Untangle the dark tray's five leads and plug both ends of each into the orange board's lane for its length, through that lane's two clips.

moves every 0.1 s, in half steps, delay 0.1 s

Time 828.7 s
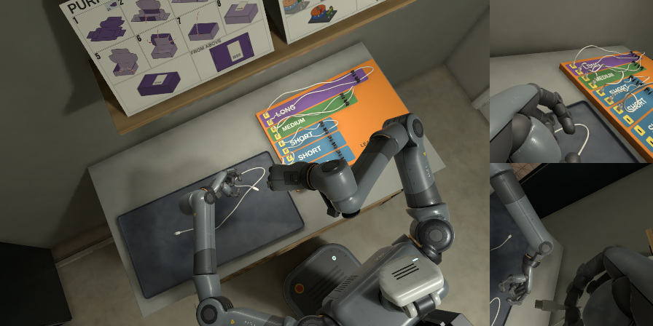C572 R512751327495591541401500488000t518538607i524549608m506545564r486543556e597755359 L478844343576564494507482402011t517473607i526435609m506456575r487460567e465797236

hold
hold
R528504503
R558506506
R586508510
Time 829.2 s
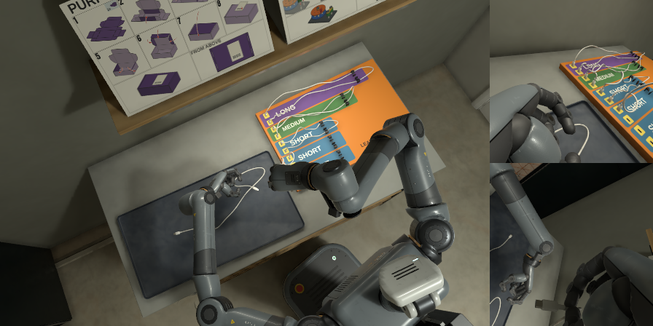C572 R513751327495591541401500488000t518538607i524549608m506545564r486543556e599755360 L478844343576564494508482402011t517473607i526435609m506456575r487460567e465797236

R602512514e606502513
R608514513e622500506
R610512512e617516499
R607514517e615528490
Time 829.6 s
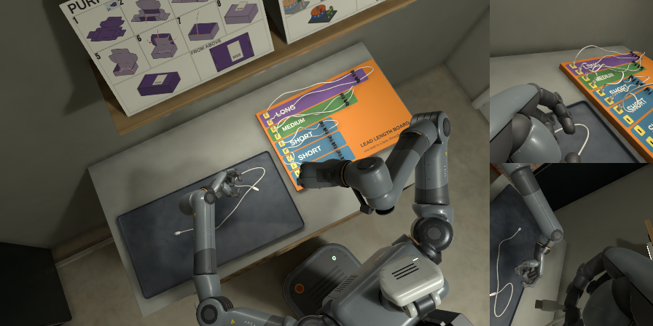C572 R535754330495591541401499488000t518538607i524549608m506545564r486543556e620757363 L478844343576564494507482402011t517473607i526435609m506456575r487460567e465797236

R602516522
R583516522
R565514522
R556510524e570528471
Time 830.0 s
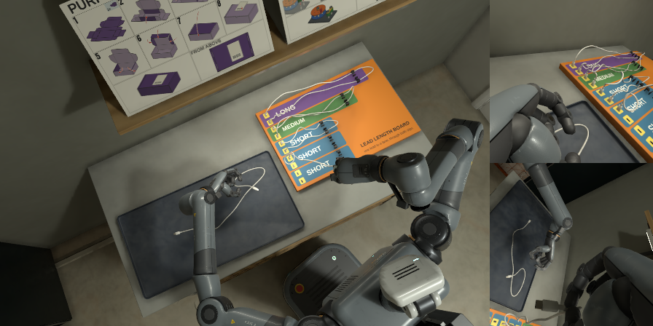C572 R557757334494591541401499488000t518538607i524549608m506545564r486543556e644764359 L478844343576564494508482402011t517473607i526435609m506456575r487460567e465797236

R554512525e590510449
R553514527e587514447
R557514528500500498500e566528456
R558516534e550542464
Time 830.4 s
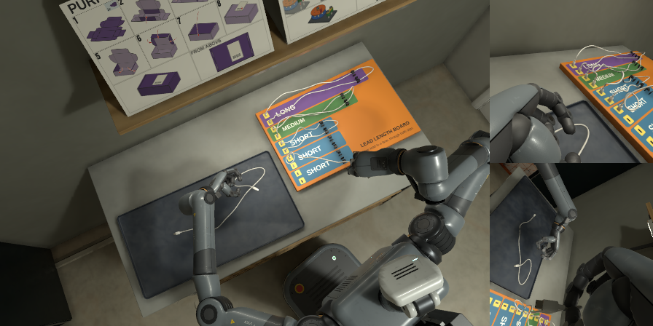C572 R569760339494591541401499488000t518538607i524549608m506545564r486543556e661770350 L478844343576564494507482402011t517473607i526435609m506456575r487460567e465797236

R565522548e542564469
R576526561e529588474
R580530568e516596477
R577532574e523574464
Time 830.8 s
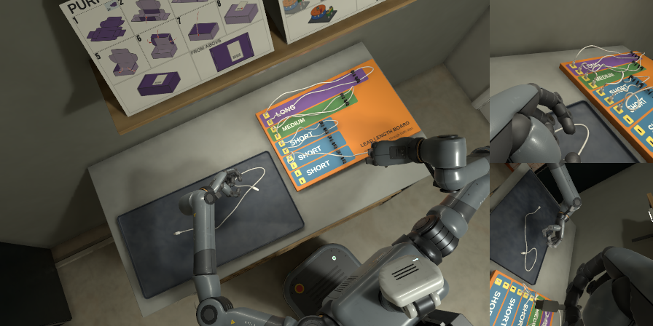C572 R583764349494591541401499488000t518538607i524549608m506545564r486543556e670785343 L478844343576564494508482402011t517473607i526435609m506456575r487460567e465797236

R572534577e534550451
R568534576e530540454
R564538577e527532455
R563544581e519528461
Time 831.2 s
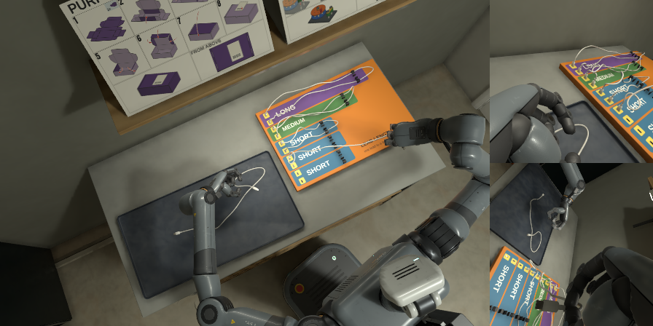C572 R600772365494591541401499488000t518538607i524549608m506545564r486543556e676798334 L478844343576564494508482402011t517473607i526435609m506456575r487460567e465797236

R559548580e511530470
R555552579500500500500
R548554575496500499500
R541554569492500498500
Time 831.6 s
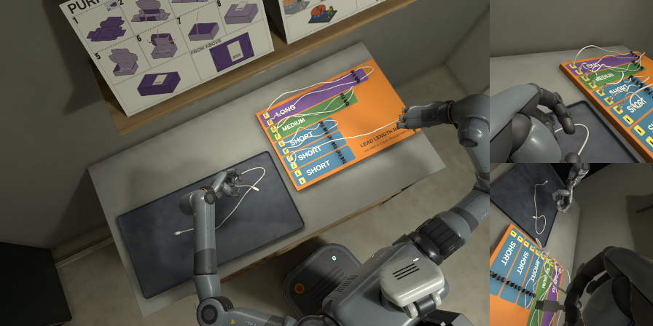C572 R613782382494591541401499488000t518538607i524549608m506545564r486543556e678805327 L478844343576564494508482402011t517473607i526435609m506456575r487460567e465797236

R537556568492500498500
R533560568490502498500
R529562567490502498500
R527564566490500498500
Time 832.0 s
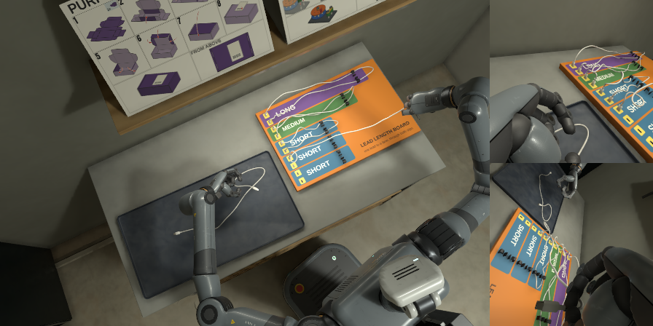C572 R622795397495594534401499488000t518538607i524549608m506545564r486543556e678806327 L478844343576564494508482402011t517473607i526435609m506456575r487460567e465797236

R524566563490500498500
R522568563492500500500
R520568562492500500500
R520568562490502498500
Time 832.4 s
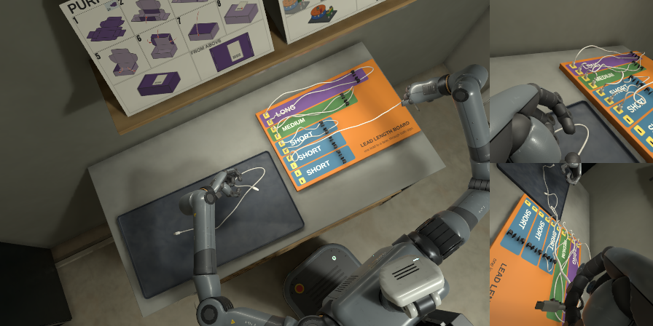C572 R627810411496596527401499488000t518538607i524549608m506545564r486543556e676805331 L478844343576564494508482402011t517473607i526435609m506456575r487460567e465797236

R520566562490502498500
R519564560492500498500
R515552549494500499500
R512538536496500499500
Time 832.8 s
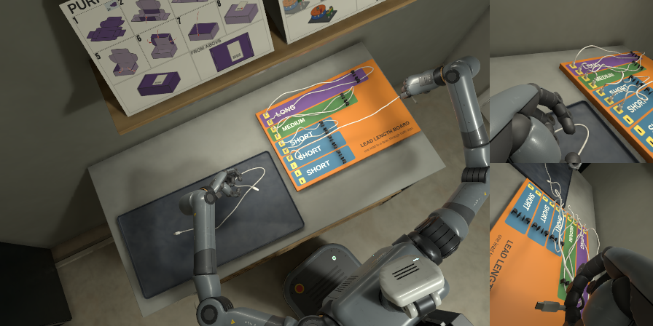C572 R632826425497598519401499488000t518538607i524549608m506545564r486543556e670802338 L478844343576564494508482402011t517473607i526435609m506456575r487460567e465797236

R506518518
R501504504
hold
hold
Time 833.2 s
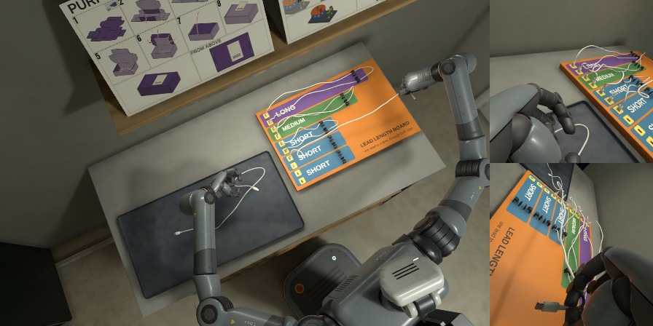C572 R634831429497598517401499488000t518538607i524549608m506545564r486543556e666801342 L478844343576564494508482402011t517473607i526435609m506456575r487460567e465797236

hold
hold
hold
R500502498
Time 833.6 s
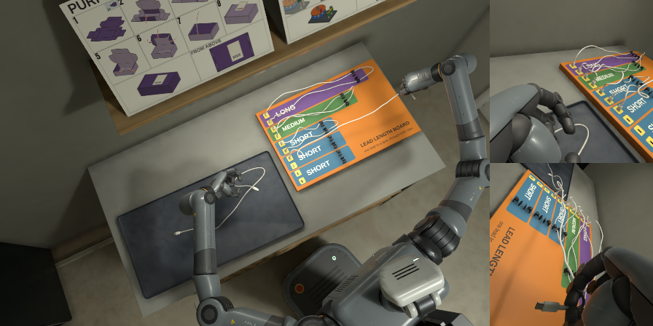C572 R634831429497598518401499489000t518538607i524549608m506545564r486543556e667801342 L478844343576564494508482402011t517473607i526435609m506456575r487460567e465797236

R501512496496492499500
R500526492494482499500
R498540489493474496500
R499548485489470495500
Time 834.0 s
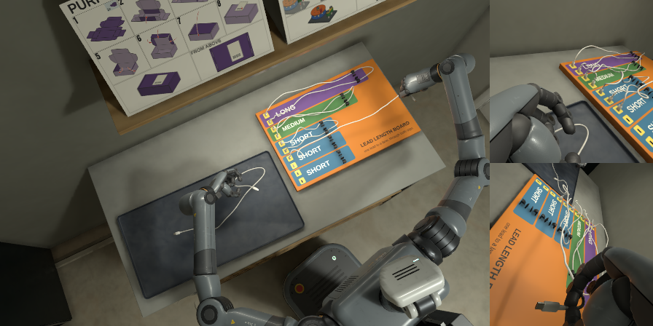C572 R634834428497599515402499482000t518538607i524549608m506545564r486543556e665802343 L478844343576564494508482402011t517473607i526435609m506456575r487460567e465797236

R500550484489468495500
R500550484491466496500
R499550485489466495500
R499546485489468495500
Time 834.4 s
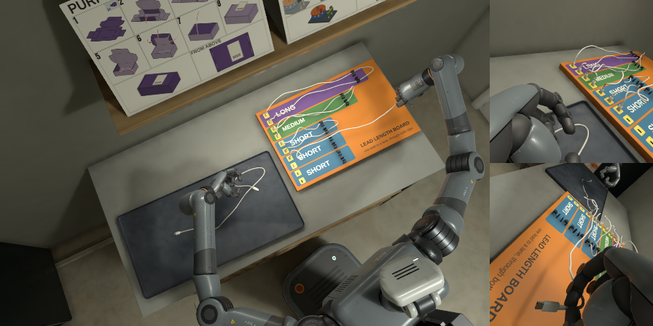C572 R634845425497600507409500459000t518538607i524549608m506545564r486543556e659802348 L478844343576564494508482402011t517473607i526435609m506456575r487460567e465797236

R498540489493474496500
R498534491495482497500
R498534491
R500536492
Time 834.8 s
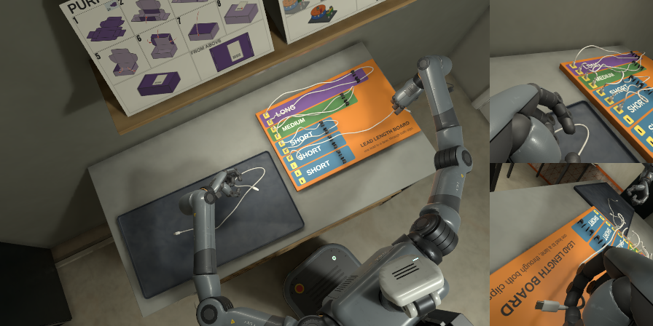C572 R634854422499600500419499442000t518538607i524549608m506545564r486543556e651803352 L478844343576564494508482402011t517473607i526435609m506456575r487460567e465797236

R499538494500500500500
R501538496
R499536496
R499532496
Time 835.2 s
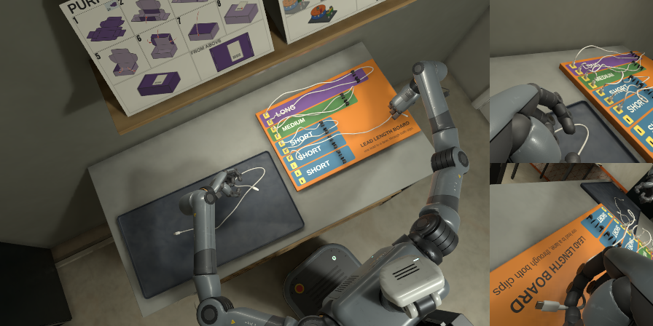C572 R634861420499600500419499441000t518538607i524549608m506545564r486543556e650806352 L478844343576564494508482402011t517473607i526435609m506456575r487460567e465797236

R501518496t500503498i500500498m500499502r500499503
Rt500495500i501509500m500500506r500499505
R500500500t500490501i502516501m500499510r500496507
Rt500488501i502516501m500500509r500498507
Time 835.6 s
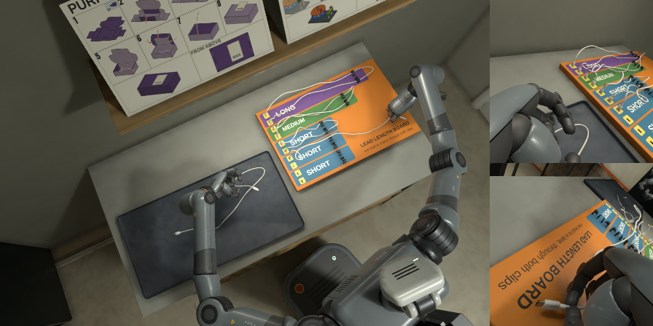C572 R634867420499600500419499441000t517537606i524551608m506544566r487542558e649807351 L478844343576564494508482402011t517473607i526435609m506456575r487460567e465797236

Rt500492501i501510501r500500506
Ri500503500r500501504
Rt500499500m500500501
Rt500501500
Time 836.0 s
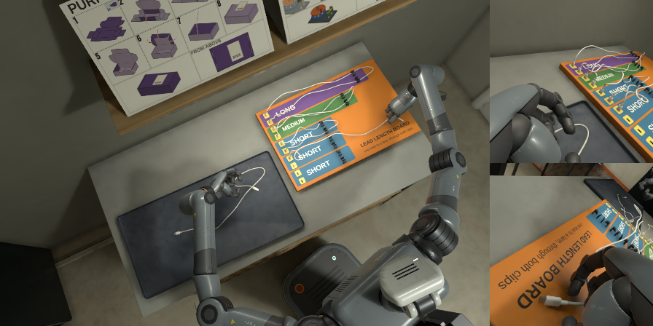C572 R633867420499600500419499441012t517527608i526566609m506544574r487540566e649807351 L478844343576564494508482402011t517473607i526435609m506456575r487460567e465797236

Rt500501500
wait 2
R500476500
R500452500
R500442498e526476496
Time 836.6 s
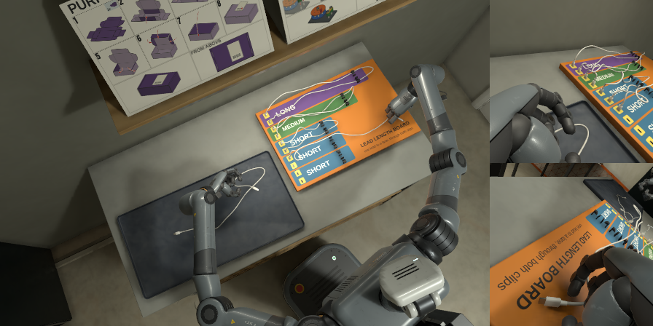C572 R633865420499600500419499441011t518527608i526566609m506544575r487540567e650807351 L478844343576564494508482402011t517473607i526435609m506456575r487460567e465797236

R501444496500502500500e532468495
R503460497500520500500e541478485
R500478498500540502500
R500486498500554502500
